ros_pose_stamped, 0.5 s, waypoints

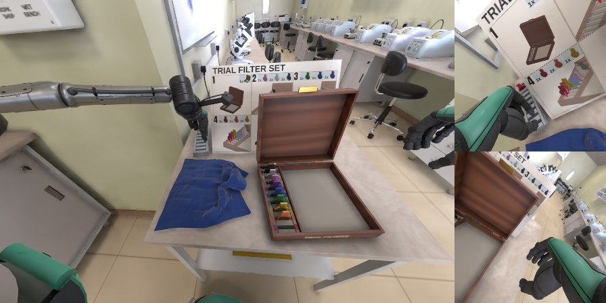R 519 -294 180, 1 1 -100, 97 25 1, 40, tips 15 19 124, 21 74 125, 4 74 125, -12 75 122, -28 77 109. L 580 250 99, 0 0 -100, -94 -33 0, 2, tips 15 -34 124, 16 -59 126, 6 -43 74, -10 -40 66, -22 -39 59. Base. Head 17 31. Camera 179 26 425, 70 25 -67, 28 -96 -6
right_pose: {position: {x: 0.5189, y: -0.2944, z: 0.1800}, orientation: {x: 0.614, y: 0.789, z: 0.006, w: 0.003}}
right_gripper: {position: 0.0402}
right_thumb: {thumb_x: 0.0152, thumb_y: 0.0191, thumb_z: 0.1241}
right_index: {index_x: 0.0210, index_y: 0.0741, index_z: 0.1252}
right_middle: {middle_x: 0.0041, middle_y: 0.0743, middle_z: 0.1251}
right_ring: {ring_x: -0.0124, ring_y: 0.0750, ring_z: 0.1217}
right_little: {little_x: -0.0276, little_y: 0.0769, little_z: 0.1094}
left_pose: {position: {x: 0.5805, y: 0.2497, z: 0.0991}, orientation: {x: 0.816, y: -0.577, z: -0.001, w: 0.000}}
left_gripper: {position: 0.0023}
left_thumb: {thumb_x: 0.0151, thumb_y: -0.0341, thumb_z: 0.1243}
left_index: {index_x: 0.0159, index_y: -0.0594, index_z: 0.1256}
left_middle: {middle_x: 0.0063, middle_y: -0.0434, middle_z: 0.0741}
left_ring: {ring_x: -0.0102, ring_y: -0.0403, ring_z: 0.0659}
left_little: {little_x: -0.0217, little_y: -0.0391, little_z: 0.0592}
base: {forward: 0.0000, left: 0.0000, turn_left: 0.000}
head: {pan: 0.294, tilt: 0.534}

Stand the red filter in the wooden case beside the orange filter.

right_pose: {position: {x: 0.5188, y: -0.2944, z: 0.1801}, orientation: {x: 0.614, y: 0.789, z: 0.005, w: 0.003}}
right_gripper: {position: 0.0403}
right_thumb: {thumb_x: 0.0153, thumb_y: 0.0187, thumb_z: 0.1241}
right_index: {index_x: 0.0209, index_y: 0.0740, index_z: 0.1253}
right_middle: {middle_x: 0.0041, middle_y: 0.0745, middle_z: 0.1252}
right_ring: {ring_x: -0.0124, ring_y: 0.0748, ring_z: 0.1217}
right_little: {little_x: -0.0276, little_y: 0.0768, little_z: 0.1094}
left_pose: {position: {x: 0.7152, y: 0.3338, z: 0.0937}, orientation: {x: 0.808, y: -0.590, z: 0.011, w: -0.002}}
left_thumb: {thumb_x: 0.0152, thumb_y: -0.0335, thumb_z: 0.1243}
left_index: {index_x: 0.0158, index_y: -0.0602, index_z: 0.1257}
left_middle: {middle_x: 0.0063, middle_y: -0.0433, middle_z: 0.0734}
left_ring: {ring_x: -0.0103, ring_y: -0.0406, ring_z: 0.0654}
left_little: {little_x: -0.0215, little_y: -0.0391, little_z: 0.0593}
base: {forward: 0.0000, left: 0.0001, turn_left: 0.000}
head: {pan: 0.292, tilt: 0.535}
